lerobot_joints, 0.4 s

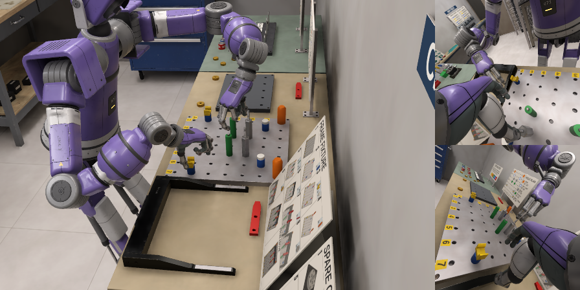R joints 26 39 -14 133 63 -76 -16, 368 -106 91, 9 15 -98, 50 85 18, 66, tips 15 6 124, 24 87 126, 6 87 125, -10 40 67. L joints 109 30 -94 88 116 -75 -66, 451 43 152, 8 15 -99, 50 85 17, 66, tips 15 -6 125, 24 -87 125, 6 -87 125, -10 -40 66. Torso joints 495. Base. Camera 834 -1211 924, -28 79 -55, 95 30 -6
{"right_j1.pos": 26.3, "right_j2.pos": 39.3, "right_j3.pos": -13.8, "right_j4.pos": 132.7, "right_j5.pos": 62.8, "right_j6.pos": -76.1, "right_j7.pos": -15.7, "right_grip.pos": 69, "right_thumb_x.pos": 15.2, "right_thumb_y.pos": 6.2, "right_thumb_z.pos": 124.5, "right_index_x.pos": 23.8, "right_index_y.pos": 87.2, "right_index_z.pos": 125.6, "right_middle_x.pos": 6.3, "right_middle_y.pos": 87.5, "right_middle_z.pos": 125.3, "right_ring_x.pos": -10.2, "right_ring_y.pos": 40.0, "right_ring_z.pos": 66.5, "left_j1.pos": 108.8, "left_j2.pos": 30.3, "left_j3.pos": -93.8, "left_j4.pos": 88.5, "left_j5.pos": 116.4, "left_j6.pos": -75.1, "left_j7.pos": -66.3, "left_grip.pos": 69, "left_thumb_x.pos": 15.0, "left_thumb_y.pos": -6.1, "left_thumb_z.pos": 124.6, "left_index_x.pos": 23.9, "left_index_y.pos": -87.4, "left_index_z.pos": 125.3, "left_middle_x.pos": 6.4, "left_middle_y.pos": -87.4, "left_middle_z.pos": 125.2, "left_ring_x.pos": -9.8, "left_ring_y.pos": -40.2, "left_ring_z.pos": 65.6, "t1.pos": 495.2, "forward.pos": 0.0, "left.pos": 0.0, "turn_left.pos": 0.0}

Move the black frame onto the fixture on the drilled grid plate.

{"right_j1.pos": 26.3, "right_j2.pos": 39.3, "right_j3.pos": -13.9, "right_j4.pos": 133.0, "right_j5.pos": 62.6, "right_j6.pos": -76.2, "right_j7.pos": -15.4, "right_grip.pos": 69, "right_thumb_x.pos": 15.3, "right_thumb_y.pos": 5.9, "right_thumb_z.pos": 124.5, "right_index_x.pos": 23.7, "right_index_y.pos": 87.6, "right_index_z.pos": 125.6, "right_middle_x.pos": 6.9, "right_middle_y.pos": 87.0, "right_middle_z.pos": 125.3, "right_ring_x.pos": -10.2, "right_ring_y.pos": 40.0, "right_ring_z.pos": 66.7, "left_j1.pos": 108.9, "left_j2.pos": 30.5, "left_j3.pos": -93.8, "left_j4.pos": 88.8, "left_j5.pos": 116.4, "left_j6.pos": -75.0, "left_j7.pos": -66.2, "left_grip.pos": 69, "left_thumb_x.pos": 15.1, "left_thumb_y.pos": -5.8, "left_thumb_z.pos": 124.6, "left_index_x.pos": 23.9, "left_index_y.pos": -87.5, "left_index_z.pos": 125.3, "left_middle_x.pos": 6.7, "left_middle_y.pos": -87.7, "left_middle_z.pos": 125.0, "left_ring_x.pos": -9.8, "left_ring_y.pos": -40.4, "left_ring_z.pos": 64.9, "t1.pos": 495.2, "forward.pos": -10.4, "left.pos": -12.2, "turn_left.pos": -12.2}
